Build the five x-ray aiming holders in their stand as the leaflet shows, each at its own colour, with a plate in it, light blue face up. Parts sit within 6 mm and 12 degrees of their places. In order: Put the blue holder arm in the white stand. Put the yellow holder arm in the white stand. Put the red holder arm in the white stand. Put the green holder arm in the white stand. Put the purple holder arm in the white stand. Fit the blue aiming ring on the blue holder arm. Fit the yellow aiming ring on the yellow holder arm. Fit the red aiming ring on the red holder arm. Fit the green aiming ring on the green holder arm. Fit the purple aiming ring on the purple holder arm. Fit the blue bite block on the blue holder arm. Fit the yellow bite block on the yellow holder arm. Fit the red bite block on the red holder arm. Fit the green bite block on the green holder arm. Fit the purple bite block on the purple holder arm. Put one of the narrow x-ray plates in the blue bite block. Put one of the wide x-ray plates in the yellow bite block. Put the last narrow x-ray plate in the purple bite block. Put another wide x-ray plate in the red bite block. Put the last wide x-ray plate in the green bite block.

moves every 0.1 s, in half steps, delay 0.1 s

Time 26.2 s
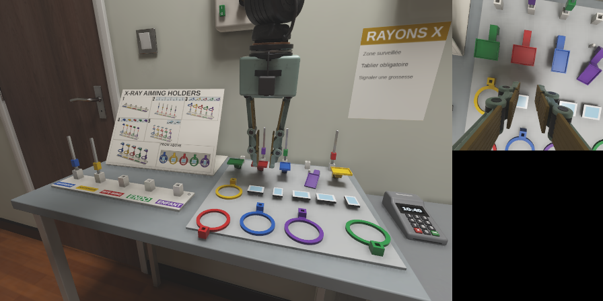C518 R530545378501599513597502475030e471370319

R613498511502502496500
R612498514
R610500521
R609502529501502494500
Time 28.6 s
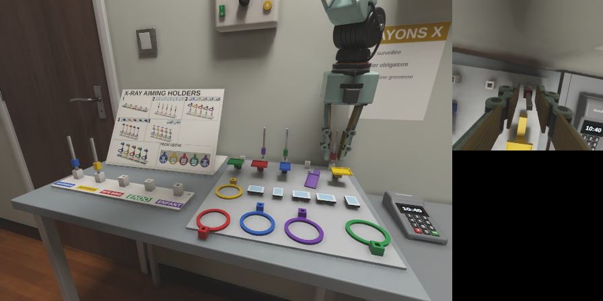C518 R584552407504599514597500475029e502405336

R500500500500500500500
hold
hold
hold
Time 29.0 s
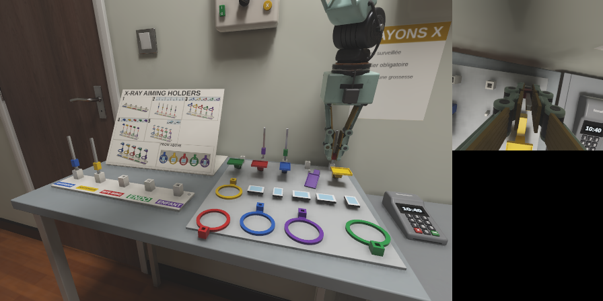C518 R584552407504599514597500475013e502405336

hold
hold
R500482500
R500464500
R496458498
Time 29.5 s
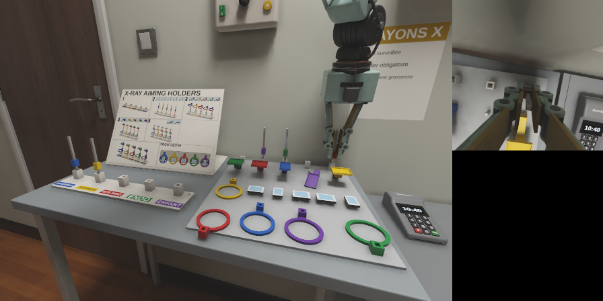C518 R585548407504599514597499475013e500403335

R490468497
R472472496
R448472492
R423476489
